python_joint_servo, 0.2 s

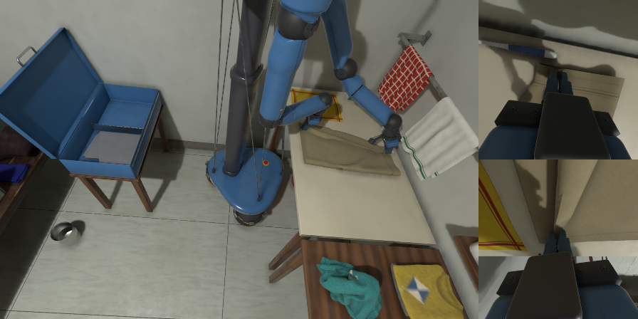R joints -56 -6 96 10 -87 33, 230 79 305, -11 14 -98, 38 -91 -17, 8. L joints -14 30 44 -20 -53 45, 670 137 311, 43 18 -88, 38 -92 0, 8. Torso joints 763. Base. Camera 193 -918 1215, -17 56 -81, 90 42 10
right.servo_j([-0.983, -0.105, 1.673, 0.173, -1.516, 0.580])
right.gripper.move(0.008)
left.servo_j([-0.237, 0.520, 0.772, -0.356, -0.919, 0.794])
left.gripper.move(0.008)
torso.move(0.763)
base.move(0.000, 0.000, 0.000)

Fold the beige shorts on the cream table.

right.servo_j([-0.987, -0.101, 1.671, 0.177, -1.520, 0.585])
right.gripper.move(0.044)
left.servo_j([-0.233, 0.516, 0.778, -0.355, -0.919, 0.788])
left.gripper.move(0.044)
